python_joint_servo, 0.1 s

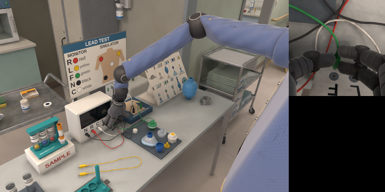R joints 91 15 -123 81 -52 -7 61, 895 -34 48, 24 1 -97, -11 99 -1, 3, tips 0 -14 159, 15 10 161, -15 13 162. Torso joints 810. Base. Camera 31 584 862, 61 -61 -50, -69 -72 2
arm.servo_j([1.589, 0.263, -2.148, 1.419, -0.899, -0.129, 1.066])
arm.gripper.move(0.003)
arm.move_thumb(0.000, -0.014, 0.159)
arm.move_index(0.015, 0.010, 0.161)
arm.move_middle(-0.015, 0.013, 0.162)
torso.move(0.810)
base.move(0.000, 0.000, 0.000)

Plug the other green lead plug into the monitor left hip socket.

arm.servo_j([1.590, 0.261, -2.144, 1.409, -0.905, -0.121, 1.068])
arm.gripper.move(0.000)
arm.move_thumb(0.000, 0.003, 0.147)
arm.move_index(0.015, -0.004, 0.152)
arm.move_middle(-0.015, -0.004, 0.152)
